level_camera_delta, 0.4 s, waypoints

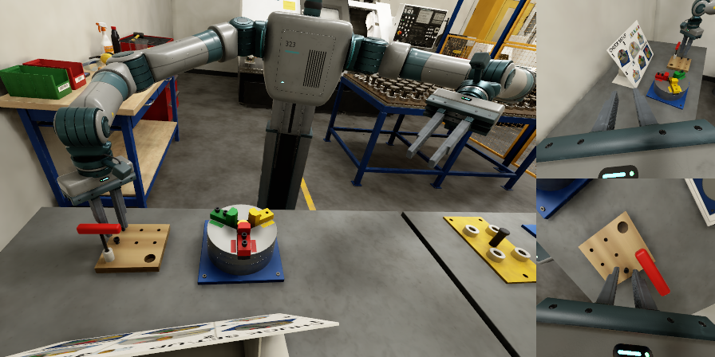R -316 486 449, 1 100 0, -58 1 -81, 28. L 342 215 458, -63 54 -55, -66 1 75, 32. Base. Camera 567, 7 56 83, 99 -12 0

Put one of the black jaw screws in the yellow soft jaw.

R497539500500499502500 L500500500 B500500500
